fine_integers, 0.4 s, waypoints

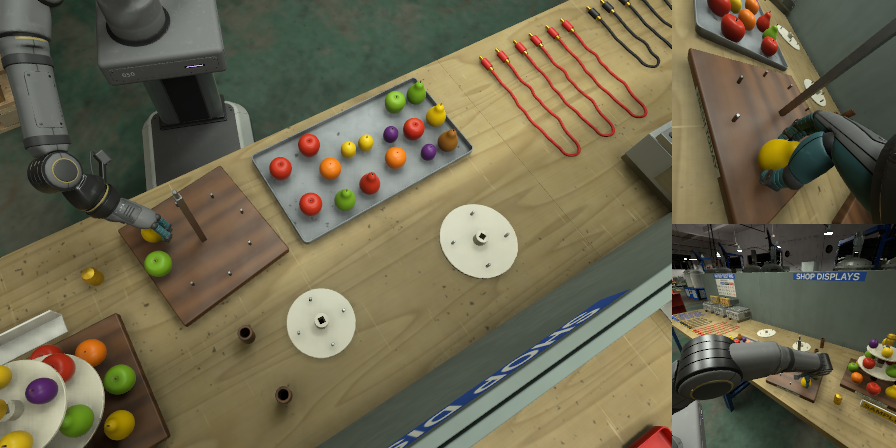R 597 -9 51, -2 0 -100, 55 84 -2, 44, tips 13 10 104, 18 66 106, 3 66 105. Base. Camera 995 228 909, -36 14 -92, 22 97 6
59688,-940,5134,-8892,-29893,151,4374,1288,969,10444,1761,6562,10566,333,6643,10550,0,0,0

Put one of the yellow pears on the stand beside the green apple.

59589,-828,6927,-8886,-29885,162,6177,1282,23,10449,1765,7684,10560,330,7717,10542,1,0,0
